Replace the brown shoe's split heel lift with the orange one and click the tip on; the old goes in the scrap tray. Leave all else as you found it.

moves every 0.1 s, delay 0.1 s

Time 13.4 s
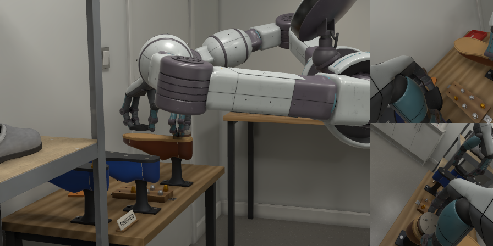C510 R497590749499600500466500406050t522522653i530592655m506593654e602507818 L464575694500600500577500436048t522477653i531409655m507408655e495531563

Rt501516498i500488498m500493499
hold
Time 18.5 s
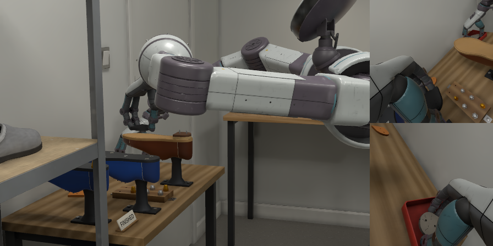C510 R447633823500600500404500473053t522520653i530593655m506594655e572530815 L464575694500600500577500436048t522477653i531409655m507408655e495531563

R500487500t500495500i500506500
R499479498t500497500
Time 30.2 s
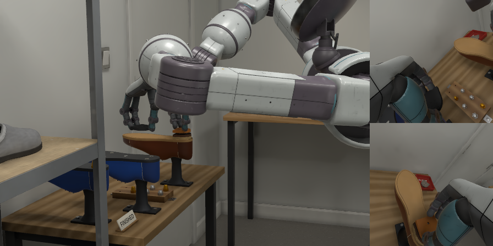C510 R495586751500600500457500591039t520527653i530583654m505590654e581475794 L464575694500600500577500436048t522477653i530409655m506408654e496531562

R500503500
hold
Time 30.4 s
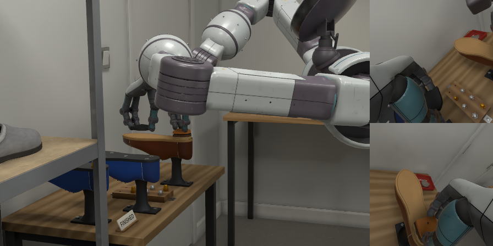C510 R495586751500600500458500591039t520527653i530583654m505590654e580475794 L464575694500600500577500436048t521477653i531409655m507408654e496531562

hold
hold
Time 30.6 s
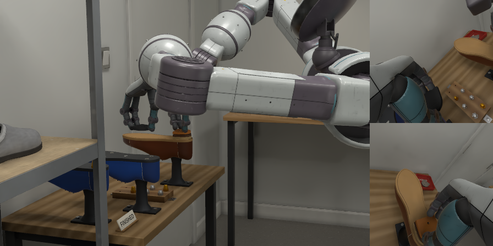C510 R495587751500600500458500591039t520527653i530583654m505590654e580475794 L464575694500600500577500436048t521477653i531409655m507408654e496531562

R500499500t502508499i499497499m500497499
Rt501499500i500506500m500504500
R500498500t501489500i500517500m501511500
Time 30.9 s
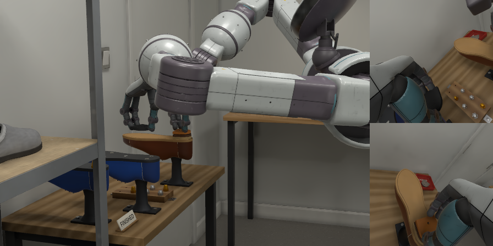C510 R495587751500600500458500591039t521527653i530583654m505590654e580475794 L464575694500600500577500436048t521477653i531409655m507408654e496531562

R500497500t501485500i500520500m501513500
R500491500i500514500
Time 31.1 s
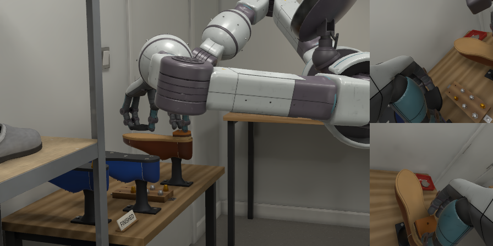C510 R495586751500600500457500591047t521525653i530590654m506594654e580475794 L464575694500600500577500436048t521477653i531409655m507408654e495531562

R499484502t500494500m500504500
R495477509
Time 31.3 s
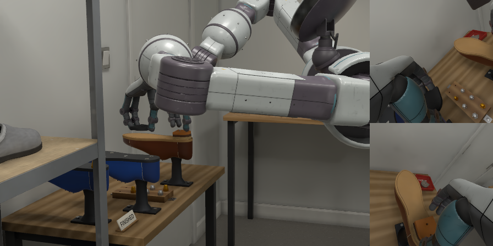C510 R495584751500600500458500591069t522514653i530603654m506602654e581475794 L464575694500600500577500436048t521477653i531409655m507408654e495531562

R491474518 L501500501
R485470530 L504500508500499500500
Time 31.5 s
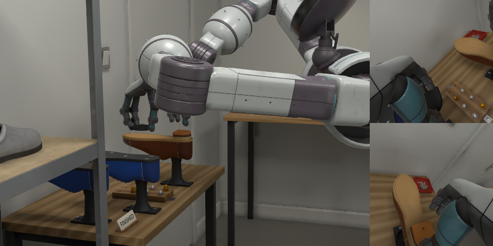C510 R494579753500600500457500590070t521512653i530603654m506603654e584474795 L464575693500600500577500436048t521477653i531409655m507408654e495531562

R481468538 L509501517500498500500
R479468543 L516502529499496500500t507446479
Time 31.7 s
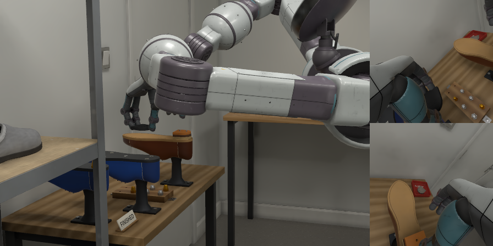C510 R491573759500600500457500590071t521512653i530603654m506603654e588474796 L465575695500600500578500437048t521477653i531409655m507408654e495531563

R479470545e510504505 L521502538499494500500e491491540
R478470545e511508509 L525502546500492500500e491488550
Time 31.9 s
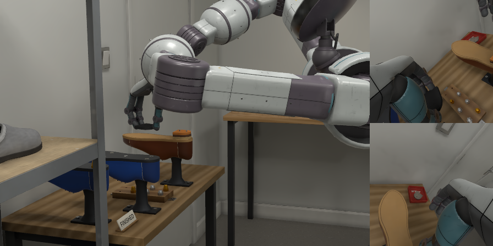C510 R486567767500600499457501591071t521512653i530603654m506603654e592475799 L469575701500600500580500440048t521477653i531409655m507408654e494530568

R478470544 L527502550500490500500e493487556
R480474540 L529503551500490500500
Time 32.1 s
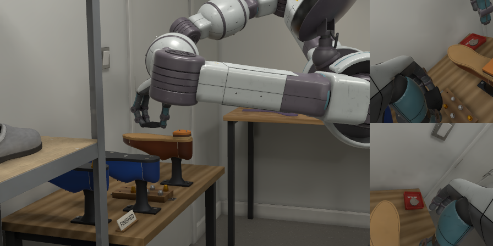C510 R482561776501600499457501591071t521512653i530603654m506603654e594476800 L474575711500600500583500444048t521477653i531409655m507408654e492528578

R482477535501500501500 L529502552500490501500
R486484526 L529504551500491501500e500493564
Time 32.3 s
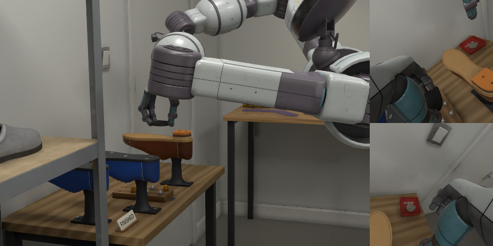C510 R478556784500600499457501591071t521512653i530603654m506603654e595478801 L479576721501600500587499451048t521477653i531409655m507408654e490526590

R491489518 L528504551500491500500e503494564
R496494509 L528505549500491500500e506496562
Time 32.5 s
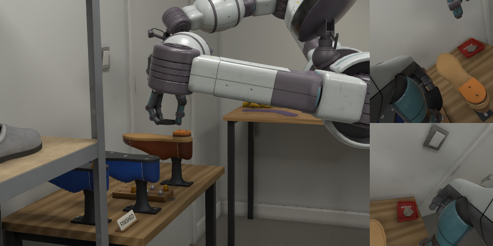C510 R475553789500600499457501591071t521512653i530603654m506603654e595478802 L485577731500600500590500456048t521477653i531409655m507408654e490525603

L526507546500491500500e508498557
R500500500 L521511536500493501500e508500546
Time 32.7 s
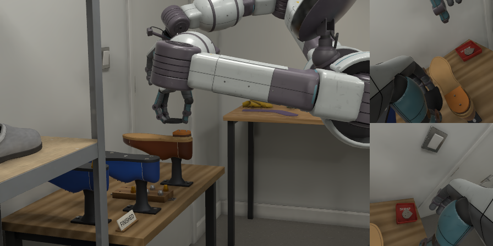C510 R474552790500600500457500590071t521512653i530603654m506603654e595478802 L490578741500600500593499462048t521477653i531409655m507408654e491524615

L514512526500495501500e506504532
L507514513e503505517
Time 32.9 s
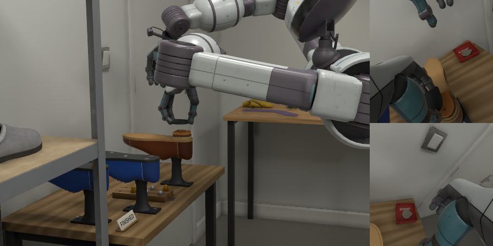C510 R474551791500600500457500591071t521512653i530603654m506603654e595478802 L494580748500600499594500467048t521477653i531409655m507408654e493524625

L503515504
L500507500
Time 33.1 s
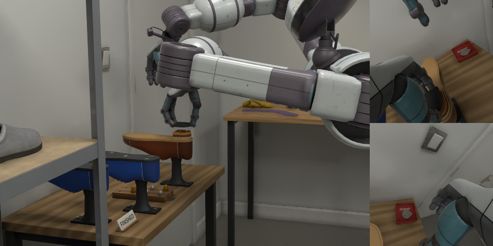C510 R474552791500600500457500590071t521512653i530603654m506603654e595478802 L495583751500600499595500468048t521477653i531409655m507408654e494525630

hold
hold
